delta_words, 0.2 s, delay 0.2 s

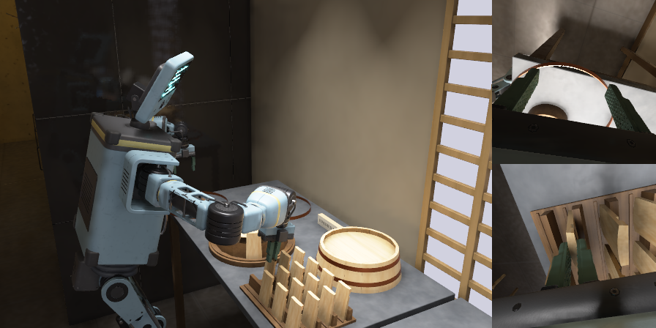R 74 774 1320, -16 98 -8, 87 18 45, 10. L -323 753 2154, 0 100 -2, 89 0 46, 88. Base. Camera 884, 0 32 95, 100 1 0

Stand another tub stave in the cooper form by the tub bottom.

R up 20 close 10 L right 0 B500500500
